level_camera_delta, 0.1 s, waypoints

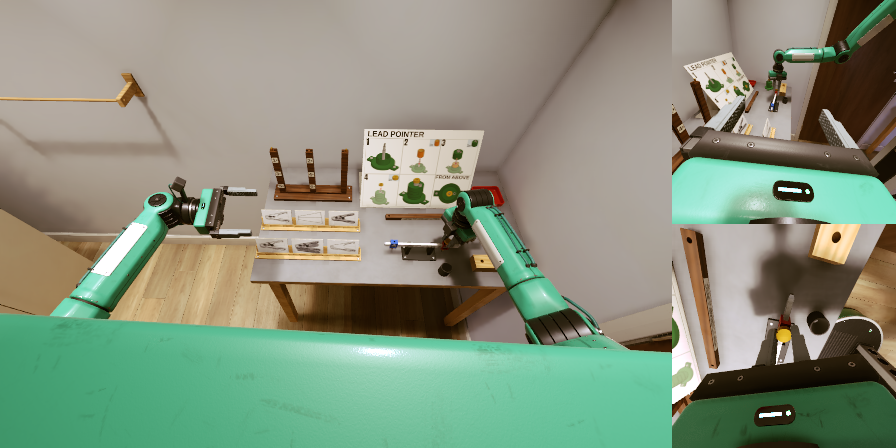R 376 815 456, 0 100 -1, 37 -1 -93, 21. L -220 583 409, 100 7 3, 3 6 -100, 110. Base. Camera 911, 0 84 54, 100 0 0

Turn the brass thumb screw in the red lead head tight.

R500500500500555499480 L500500500500500500500 B500500500
